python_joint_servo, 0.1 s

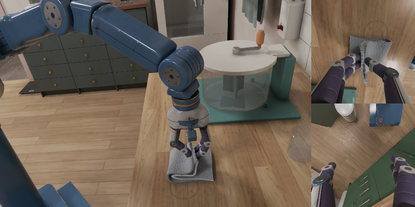R joints 160 29 95 -30 -64 -88, 522 -384 203, 1 0 -100, -1 100 0, 126, tips 0 -75 146, 12 74 147, -12 74 147. L joints 113 16 45 -9 -65 34, 692 398 59, 2 5 -100, -70 -72 -5, 3, tips 0 12 146, 12 -8 148, -12 -9 148. Torso joints 749. Camera 1020 59 527, -66 50 -55, 66 74 -13
right.servo_j([2.793, 0.513, 1.660, -0.532, -1.120, -1.536])
right.gripper.move(0.126)
right.move_thumb(0.000, -0.075, 0.146)
right.move_index(0.012, 0.074, 0.147)
right.move_middle(-0.012, 0.074, 0.147)
left.servo_j([1.981, 0.288, 0.780, -0.164, -1.135, 0.599])
left.gripper.move(0.003)
left.move_thumb(0.000, 0.012, 0.146)
left.move_index(0.012, -0.008, 0.148)
left.move_middle(-0.012, -0.009, 0.148)
torso.move(0.749)

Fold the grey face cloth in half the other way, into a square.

right.servo_j([2.791, 0.511, 1.659, -0.530, -1.120, -1.536])
left.servo_j([1.962, 0.287, 0.795, -0.181, -1.060, 0.611])
left.gripper.move(0.000)
left.move_thumb(0.000, 0.003, 0.143)
left.move_index(0.012, 0.000, 0.144)
left.move_middle(-0.012, -0.001, 0.145)
